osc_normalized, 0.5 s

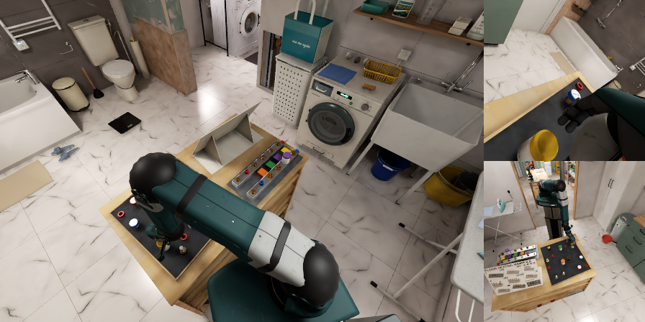R 403 373 94, 0 0 -100, 69 72 0, 56, tips 15 12 125, 24 82 125, 7 82 125. Base. Head -18 52. Camera 11 151 1001, 59 -19 -79, -31 -95 0

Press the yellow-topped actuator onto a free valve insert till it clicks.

[-0.006, 0.017, -0.056, 0.000, 0.000, 0.000, -0.17, 0.000, 0.000, 0.000, 0.000, 0.000, 0.000, 0.000, 0.000, 0.000, 0.000, 0.000, 0.000, 0.000, 0.000]
